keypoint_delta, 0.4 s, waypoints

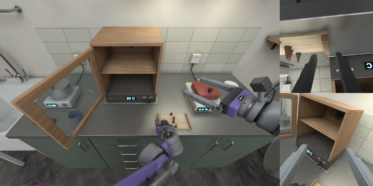R 197 259 305, -56 21 80, 79 -16 59, 80. L 122 586 372, -1 61 79, -100 0 -1, 38. Camera 636, 0 69 72, 100 0 0

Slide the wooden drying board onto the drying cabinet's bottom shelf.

R500500500 L499524500
